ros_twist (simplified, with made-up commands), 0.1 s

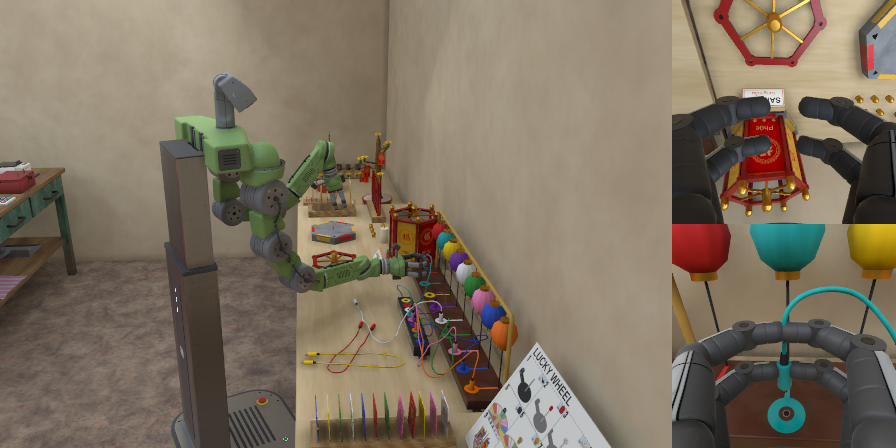R 719 -168 106, 94 -34 1, -34 -94 1, 0, tips 19 -5 128, 18 4 129, -18 10 129, -18 -11 128. L 562 247 233, 29 3 -96, 33 94 13, 21, tips 19 18 131, 18 -18 131, -18 -19 131, -18 19 131. Base. Camera -488 -1856 1019, 41 84 -34, 90 -44 0

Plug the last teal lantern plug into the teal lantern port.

right_twist: {linear: {x: -0.001, y: -0.001, z: -0.080}, angular: {x: 0.00, y: 0.00, z: -0.09}}
right_gripper: {position: 0.000}
right_thumb: {thumb_x: 0.000, thumb_y: 0.000, thumb_z: 0.000}
right_index: {index_x: 0.000, index_y: 0.000, index_z: 0.000}
right_middle: {middle_x: 0.000, middle_y: 0.000, middle_z: 0.000}
right_ring: {ring_x: 0.000, ring_y: 0.000, ring_z: 0.000}
left_twist: {linear: {x: 0.000, y: 0.000, z: 0.000}, angular: {x: 0.00, y: 0.00, z: 0.00}}
left_gripper: {position: 0.021}
left_thumb: {thumb_x: 0.000, thumb_y: 0.000, thumb_z: 0.000}
left_index: {index_x: 0.000, index_y: 0.000, index_z: 0.000}
left_middle: {middle_x: 0.000, middle_y: 0.000, middle_z: 0.000}
left_ring: {ring_x: 0.000, ring_y: 0.000, ring_z: 0.000}
cmd_vel: {linear: {x: 0.000, y: 0.000}, angular: {z: 0.00}}
